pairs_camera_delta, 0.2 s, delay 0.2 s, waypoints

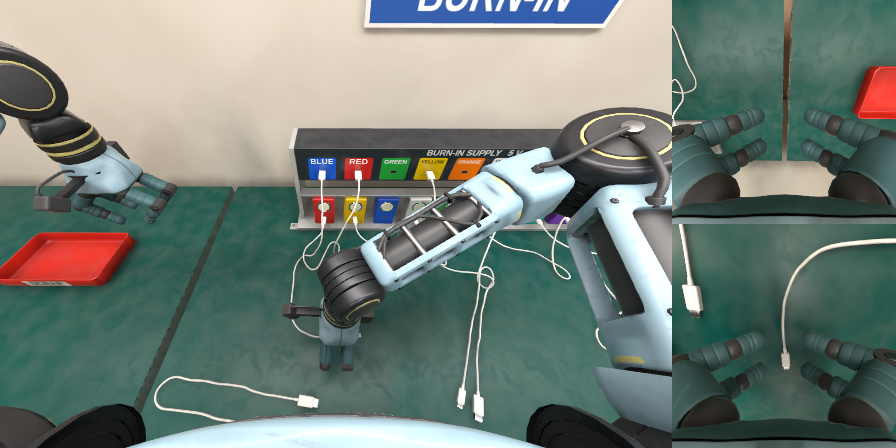R -4 216 445, -10 64 76, 1 -77 64, 33, tips 19 -25 110, 19 24 109, -19 25 110, -19 -25 110. L -345 -12 408, 0 64 77, -100 0 -1, 34, tips 19 25 110, 19 -25 109, -19 -25 109, -19 25 110. Base. Head 0 50. Camera 517, 0 -64 -77

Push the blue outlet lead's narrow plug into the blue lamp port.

R: position x=+0 y=+22 z=+25 rotation rx=+0.4 ry=-2.7 rz=-2.6 grip=-17 thumb thumb_x=+0 thumb_y=+10 thumb_z=-1 index index_x=+0 index_y=-8 index_z=+0 middle middle_x=+0 middle_y=-8 middle_z=-1 ring ring_x=+0 ring_y=+9 ring_z=+0 | L: position x=+0 y=+0 z=+0 grip=+1 thumb thumb_x=+0 thumb_y=+0 thumb_z=+0 index index_x=+0 index_y=+0 index_z=+0 middle middle_x=+0 middle_y=+0 middle_z=+0 ring ring_x=+0 ring_y=+0 ring_z=+0 | base forward=+0 left=+0 turn_left=+0.0 | head pan=-0.1 tilt=+0.0
